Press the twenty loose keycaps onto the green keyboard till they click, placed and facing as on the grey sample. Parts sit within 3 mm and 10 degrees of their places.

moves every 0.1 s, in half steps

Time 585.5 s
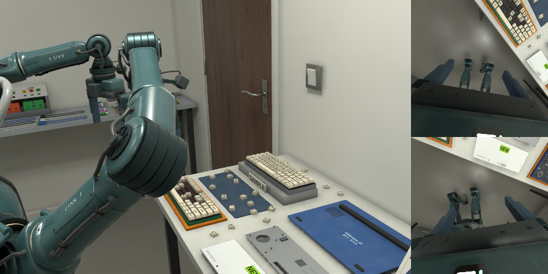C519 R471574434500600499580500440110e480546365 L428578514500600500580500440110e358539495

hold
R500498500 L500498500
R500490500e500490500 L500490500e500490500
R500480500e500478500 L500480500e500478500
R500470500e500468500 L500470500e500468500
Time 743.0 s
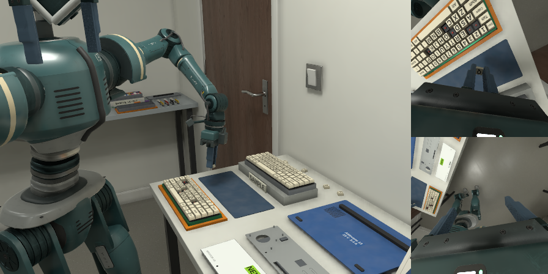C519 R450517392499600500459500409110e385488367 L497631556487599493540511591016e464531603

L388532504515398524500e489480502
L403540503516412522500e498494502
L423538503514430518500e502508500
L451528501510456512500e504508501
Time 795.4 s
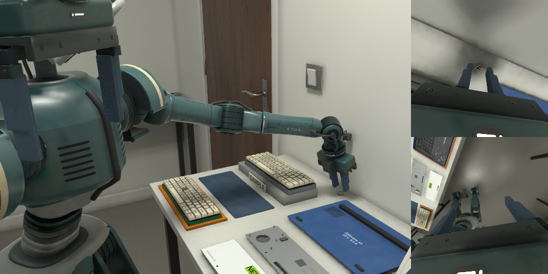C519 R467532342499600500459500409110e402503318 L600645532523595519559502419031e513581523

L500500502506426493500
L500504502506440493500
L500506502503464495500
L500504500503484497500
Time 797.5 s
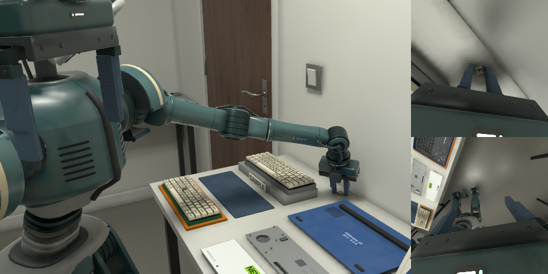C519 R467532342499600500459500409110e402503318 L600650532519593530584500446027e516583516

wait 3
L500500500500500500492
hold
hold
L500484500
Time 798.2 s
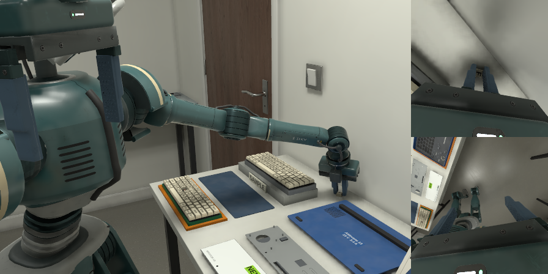C519 R467532342499600500459500409110e402503318 L600650532519593530584500446016e516583516

L500466500
L498440502
L487424501498498502500
L454432506498490502500
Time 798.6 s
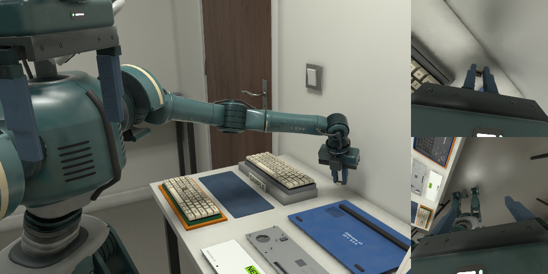C519 R467532342499600500459500409110e402503318 L599640532519593530584500446016e514578522

L416452508498482502500
L387476512496476501500
L368492514495470503500
L362500513495470503500
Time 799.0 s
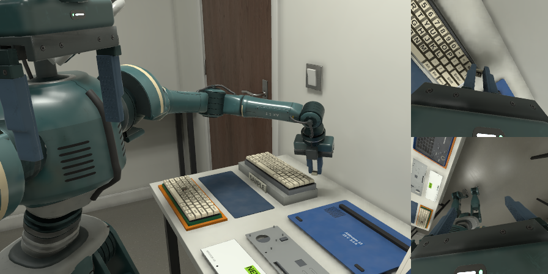C519 R467532342499600500459500409110e402503318 L576631534514594531592499461016e499570542

L362502513495470503500
L362502513497468503500
L362502513497468503500
L360502512498470502500
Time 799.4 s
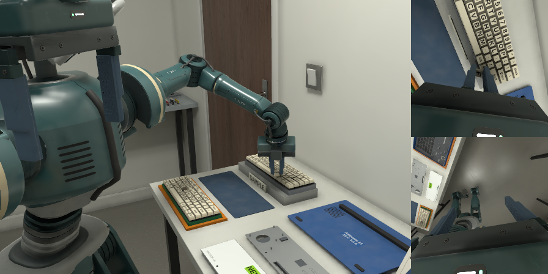C519 R467532342499600500459500409110e402503318 L546631536507595531598499482016e485545551

L362500513500470502500
L362500513500468502500
L362502511500468502500e451426489
L364502511500470502500e452438487
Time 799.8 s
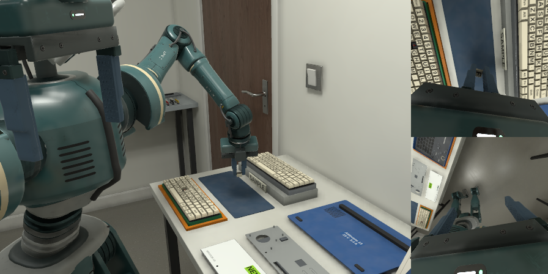C519 R467532342499600500459500409110e402503318 L516631538499595531600500505016e474525550

L366504513502470500500e456446486
L366518513504470501500e467464491
L373532511503472503500
L394538509502478502500
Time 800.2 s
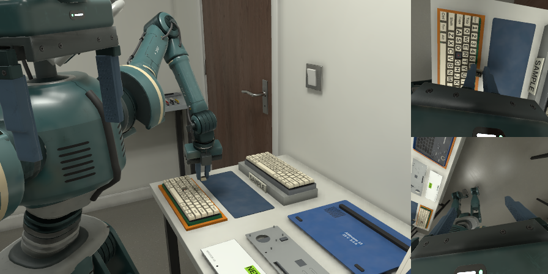C519 R467532342499600500459500409110e402504318 L487635540492594532596500527016e467517548

L417538506502482500500
L448528503502488500500
L479516502
L494506501
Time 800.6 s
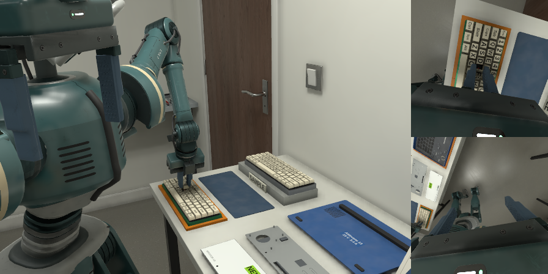C519 R467532342499600500459500409110e402503318 L475641541488594532594500535016e467520550

hold
hold
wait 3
L498502508
L497504514
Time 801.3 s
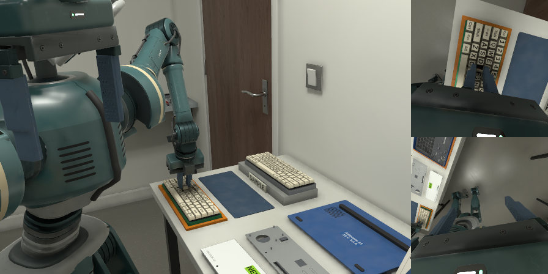C519 R467532342499600500459500409110e402504318 L474641541488594532594500535016e467520550

L498506510500500498500
L499506504
L500504500
hold
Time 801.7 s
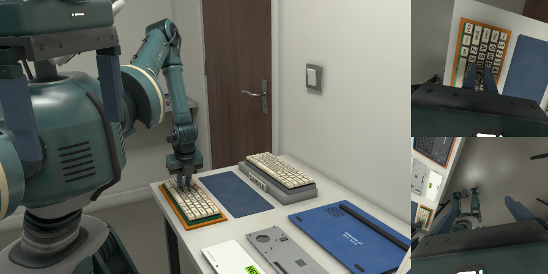C519 R467532342499600500459500409110e402504318 L474642543489594532594499535016e467521550

hold
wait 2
L500500500500500500510
L500500500500500500504
L500498500
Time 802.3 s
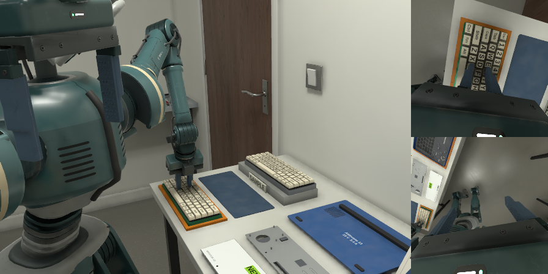C519 R467532342499600500459500409110e402504318 L474642542489594532594499535025e467521550

L500494500
L500494498491500496500
L502500492474500490500
L502504490460500485500
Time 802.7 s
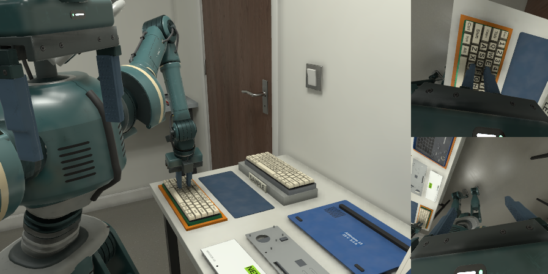C519 R467532342499600500459500409110e402504318 L474641542492597523594499535020e464517548

L504504491456500484500
L504502493468500487500
L503500497485498493500
hold
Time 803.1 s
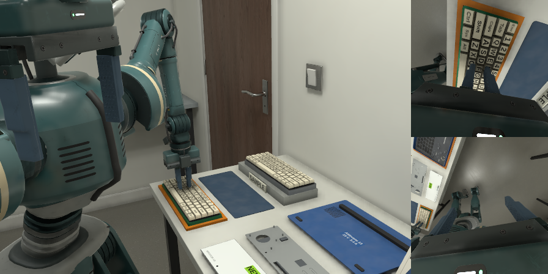C519 R467532342499600500459500409110e402504318 L475642540501600501594499535020e465513546

hold
hold
L500502498500500500486
hold
hold
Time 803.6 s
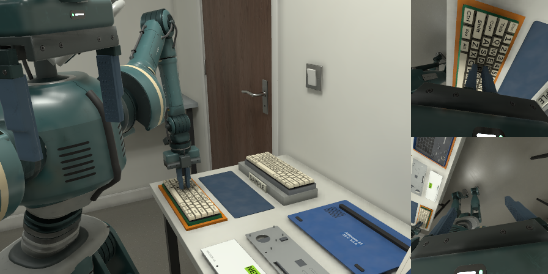C519 R467532342499600500459500409110e402504318 L475642540502600500593498536007e464513546

hold
L500502500
L500506500
L500510500
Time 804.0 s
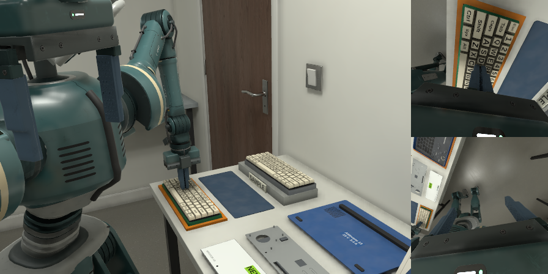C519 R467532342499600500459500409110e402504318 L475643540502600500593498536003e464514546

L500510500
L500516500
L500522500
L500522500498502502500
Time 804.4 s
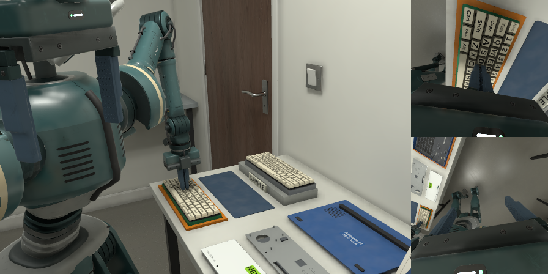C519 R467532341499600500459500409110e402503318 L475643540502600501593498536003e463515547

hold
L500514500
L500500500
L500494500
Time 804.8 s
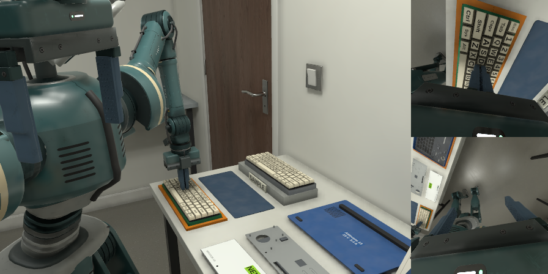C519 R467532341499600500459500409110e402504318 L475643540502600500593499535003e465514546

L500494500500500500500
hold
L500498500
hold
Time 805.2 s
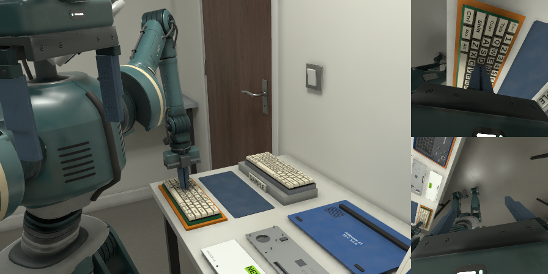C519 R467532342499600500459500409110e402504318 L475642540501600500593499535003e465513546

L500492500500500500540
L500478500500500500540
L500454502500500500540
L501428506500498500540
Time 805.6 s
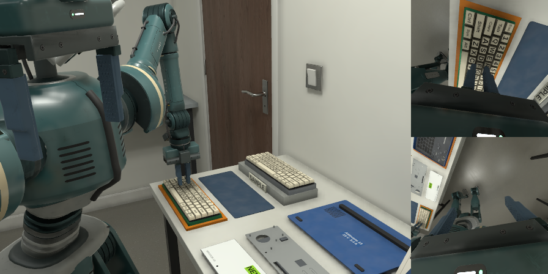C519 R467532342499600500459500409110e402503318 L475638540501600500594499535017e468507541

L509418524500498500539e581428401
L521420552500500500500e596452398
L524432567
L524452567
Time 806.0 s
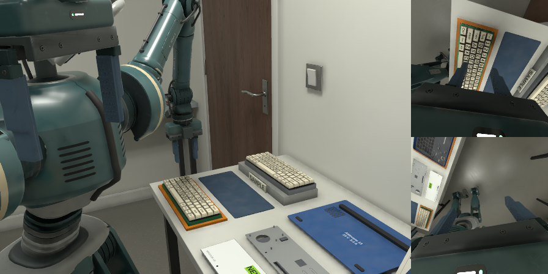C519 R467532342499600500459500409110e402503318 L478620549500600500593500536057e487496521

L519470555
L512488531500500502500
L504498511
L501502504
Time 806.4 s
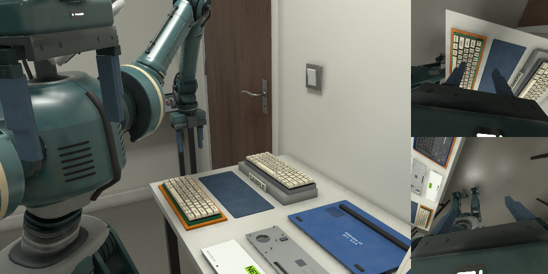C519 R467532342499600500459500409110e402503318 L481616557499600499593501536060e492498518

hold
hold
hold
hold
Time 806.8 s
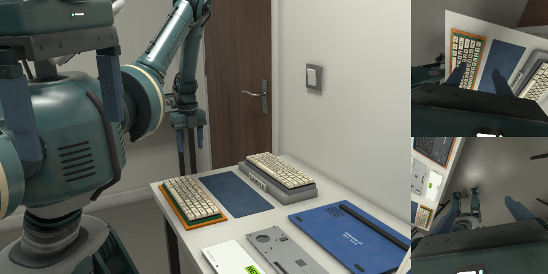C519 R467532342499600500459500409110e402503318 L481616557499600499593501536060e492498519

hold
hold
hold
hold
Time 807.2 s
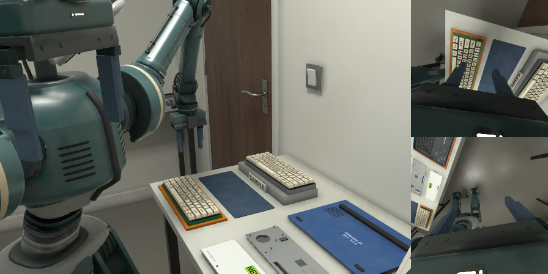C519 R467532342499600500459500409110e402503318 L481616557499600499593501536060e492498519

hold
hold
hold
hold
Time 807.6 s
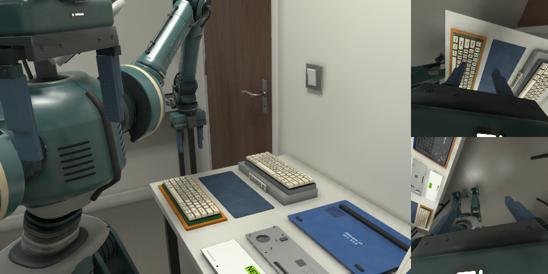C519 R467532342499600500459500409110e402503318 L481616557499600499593501536060e492498519

done
